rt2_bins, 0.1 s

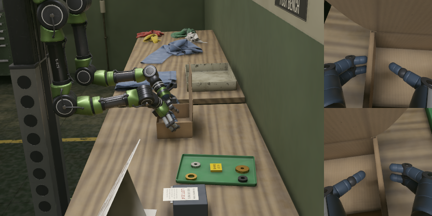R 558 -98 55, 60 -4 -80, -4 -100 3, 48, tips 0 -34 131, 12 31 131, -12 31 130. L 563 131 52, 60 2 -80, -1 -100 -3, 42, tips 0 31 131, 12 -28 130, -12 -28 131. Base. Camera 569 -1883 819, -4 94 -35, 100 3 -5

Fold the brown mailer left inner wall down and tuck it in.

0 122 121 142 129 128 128 159 128 128 128 128 128 128 128 128 128 123 136 142 128 129 128 171 128 128 128 128 128 128 128 128 128 128 128 128
